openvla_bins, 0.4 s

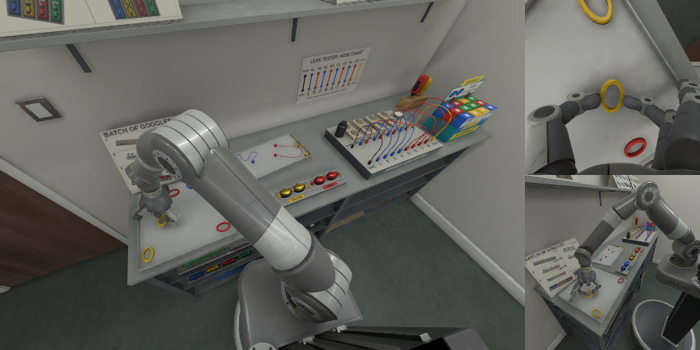R -422 188 805, -13 72 68, -93 -33 17, 34, tips 0 -30 158, 30 111 167, 0 27 160, -30 110 168. Base. Camera 1593, 0 -62 -78

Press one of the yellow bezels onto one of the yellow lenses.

129 120 118 128 128 128 32 128 129 128 128 120 132 128 128 128 128 120 132 128 128 128
